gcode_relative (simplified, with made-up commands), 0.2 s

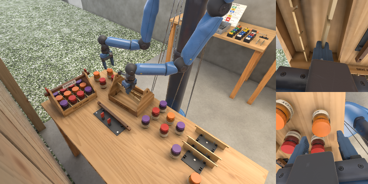R 322 -438 949, 0 18 -98, -100 -1 0, 68. L 419 -102 939, -2 -17 -98, 100 -8 0, 4. Base. Camera 996 540 1759, -53 -50 -69, -69 72 1

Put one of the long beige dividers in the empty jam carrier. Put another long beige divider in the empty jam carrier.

T2 G91 G1 X0.1 Y-0.3 Z-3.1 A-0.5 B0.0 C7.0 S0.4
